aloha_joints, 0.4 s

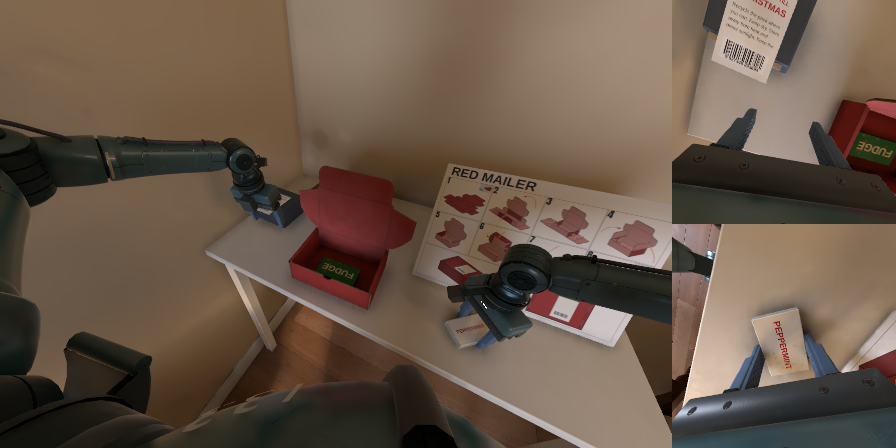R joints 87 49 -110 111 80 -70 -54, 409 -204 15, 0 1 -100, 88 47 0, 55. L joints 106 56 -119 90 94 -63 27, 536 343 105, 21 -3 -98, -8 -100 1, 74. Torso joints 351. Base. Camera 111 23 508, 73 21 -65, 27 -96 0
[1.843, 0.981, -2.078, 1.569, 1.635, -1.103, 0.479, 0.68, 1.519, 0.851, -1.915, 1.930, 1.404, -1.221, -0.946, 0.50, 0.351, 0.000, 0.000, 0.000]

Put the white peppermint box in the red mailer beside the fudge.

[1.843, 0.982, -2.078, 1.570, 1.634, -1.103, 0.479, 0.68, 1.546, 0.861, -1.897, 1.949, 1.430, -1.252, -0.947, 0.46, 0.351, 0.000, 0.000, 0.000]
